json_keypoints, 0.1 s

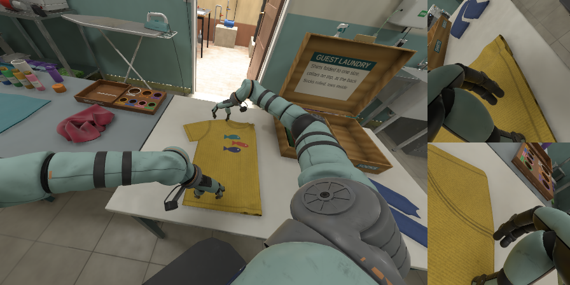R 594 -446 843, -1 0 -100, 77 64 0, 50, tips 12 8 105, 18 70 105, 4 70 105. L 288 -173 841, 0 -1 -100, 48 88 -1, 50, tips 12 -8 104, 18 -70 105, 3 -70 105. Base. Head -34 40. Camera 160 -50 1312, 50 -43 -75, -56 -83 10
{"right": {"points": [594.6, -446.3, 963.3, 566.9, -468.4, 843.4, 620.4, -423.7, 843.1], "thumb": [12.4, 7.9, 104.5], "index": [17.9, 70.2, 105.1], "middle": [3.6, 70.3, 105.3]}, "left": {"points": [288.6, -171.8, 960.8, 305.1, -142.3, 840.5, 271.4, -203.1, 841.1], "thumb": [12.3, -8.3, 104.3], "index": [17.8, -70.4, 105.0], "middle": [3.3, -70.4, 105.3]}, "base": [0.0, 0.0, 0.000], "head": [-0.601, 0.700]}

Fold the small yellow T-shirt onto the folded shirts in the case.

{"right": {"points": [596.4, -444.5, 951.2, 568.9, -466.6, 831.2, 622.8, -421.6, 831.1], "thumb": [12.5, 7.6, 104.5], "index": [17.9, 70.4, 105.1], "middle": [3.6, 71.0, 105.3]}, "left": {"points": [290.5, -170.1, 949.3, 307.1, -140.1, 829.2, 273.3, -201.2, 829.5], "thumb": [12.3, -8.1, 104.3], "index": [17.8, -70.6, 105.0], "middle": [3.3, -70.2, 105.3]}, "base": [0.1, 0.0, 0.000]}
